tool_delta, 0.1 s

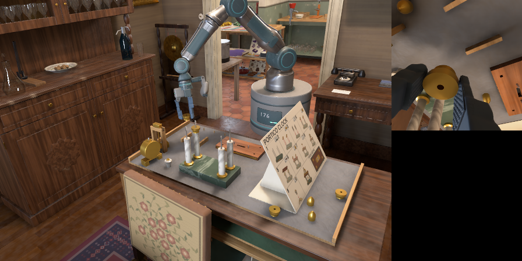R -63 611 1357, 11 95 -30, 98 -5 21, 39. Base. Camera 796, -3 45 89, 100 6 0

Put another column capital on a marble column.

R441491486500499500491 B500500500
